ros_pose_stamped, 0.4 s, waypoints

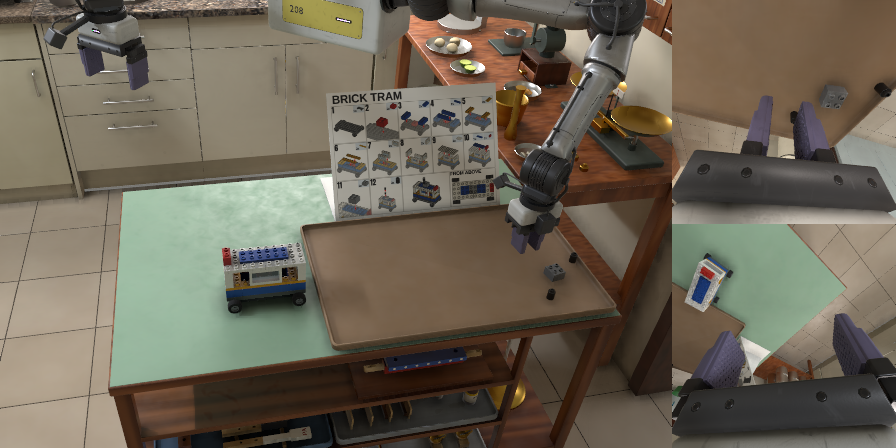R 593 -139 437, 0 0 -100, 0 -100 0, 94. L 249 584 107, 0 0 -100, -76 65 0, 25. Base. Camera 1385 711 958, -71 -36 -61, -47 88 4
right_pose: {position: {x: 0.5931, y: -0.1395, z: 0.4372}, orientation: {x: 1.000, y: 0.000, z: 0.000, w: 0.000}}
right_gripper: {position: 0.0940}
left_pose: {position: {x: 0.2495, y: 0.5837, z: 0.1067}, orientation: {x: -0.419, y: 0.908, z: -0.001, w: 0.002}}
left_gripper: {position: 0.0253}
base: {forward: 0.0000, left: 0.0000, turn_left: 0.000}

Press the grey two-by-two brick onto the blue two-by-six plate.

right_pose: {position: {x: 0.5931, y: -0.1395, z: 0.4371}, orientation: {x: 1.000, y: 0.000, z: 0.000, w: 0.000}}
left_pose: {position: {x: 0.2025, y: 0.6489, z: 0.0874}, orientation: {x: -0.430, y: 0.903, z: 0.001, w: 0.006}}
base: {forward: 0.0002, left: 0.0000, turn_left: 0.000}
